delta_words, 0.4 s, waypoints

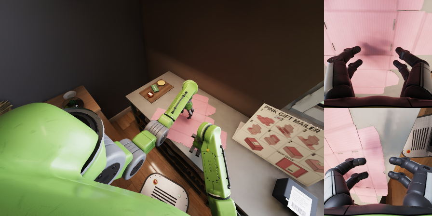R 217 657 224, 11 98 15, -54 19 -82, 46, tips 18 -31 130, 18 31 131, -18 31 131, -18 -31 131. L 155 661 456, 0 100 -1, -90 0 43, 80, tips 18 48 147, 18 -48 147, -18 -48 147, -18 48 147. Base. Head 26 52. Camera 754, 0 79 61, 100 0 0

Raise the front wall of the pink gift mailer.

R right 2 up 1 near 4 tipaway 0 open 1t500501500i500500499m500500499r500500499 L right 3 up 2 near 5 tipaway 0 open 1t500500501i500500500m500500500r500500500 B508509502
